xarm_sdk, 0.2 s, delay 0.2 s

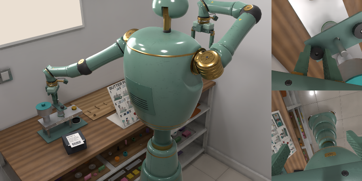R 347 26 582, 0 0 -100, 0 -100 0, 110. L -299 671 200, 0 0 -100, -68 -73 0, 24. Base. Camera -934 -829 1113, 58 65 -48, 73 -68 -3
right.set_servo_cartesian([347.0, 25.8, 581.8, -180.0, 0.1, 0.0])
right.set_gripper_position(850)
left.set_servo_cartesian([-298.8, 671.2, 199.8, -180.0, 0.0, -42.9])
left.set_gripper_position(188)
base.move(0.0, 0.0, 0.0)

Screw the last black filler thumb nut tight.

right.set_servo_cartesian([347.0, 26.0, 581.8, -180.0, 0.1, 0.0])
left.set_servo_cartesian([-298.6, 671.6, 199.5, -180.0, 0.0, -70.2])
left.set_gripper_position(266)
